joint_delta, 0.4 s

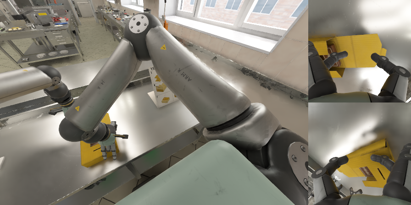R joints 115 -9 -117 112 -67 -2 57, 437 39 70, 33 -11 -94, -82 47 -34, 51, tips 0 -36 132, 23 101 130, 0 33 133, -23 102 129. L joints 105 20 -119 74 -73 21 -47, 617 176 81, -4 1 -100, 98 -17 -4, 54, tips 0 36 134, 23 -103 129, 0 -36 136, -23 -100 132. Torso joints 729. Base. Camera 124 -36 605, 59 -32 -74, -48 -88 0

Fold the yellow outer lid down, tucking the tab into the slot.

R497492495498498494506510t500500500i500501499m500510504r500500500 L434426480307504545673488t500496501i500503502m500512494r500500499 T499 B500500500
